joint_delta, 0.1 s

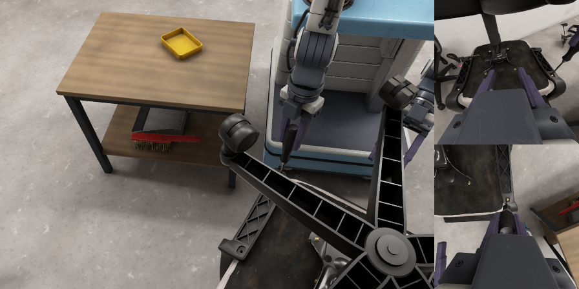R joints 10 32 126 0 15 25, 654 -252 658, 13 -2 -99, -56 -82 -5, 27. L joints -29 58 141 0 -84 0, 679 -38 650, 79 -45 -42, -49 -87 0, 50. Torso joints 494. Camera 1136 -346 1288, -58 -9 -81, -14 99 -1

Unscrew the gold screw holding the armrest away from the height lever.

R509502502520497476473
